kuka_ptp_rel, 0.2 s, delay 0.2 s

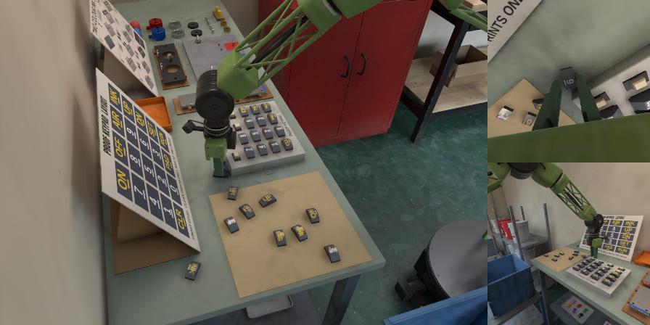R joints 3 60 75 0 46 8, 1039 -49 869, 0 0 -100, -19 -98 0, 27. Torso joints 708. Base. Camera 1039 675 1613, -6 -71 -70, -100 9 0

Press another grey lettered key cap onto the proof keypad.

PTP_REL {A1 0.00, A2 0.19, A3 0.03, A4 0.00, A5 -0.16, A6 0.00}
GRIP(10.3)
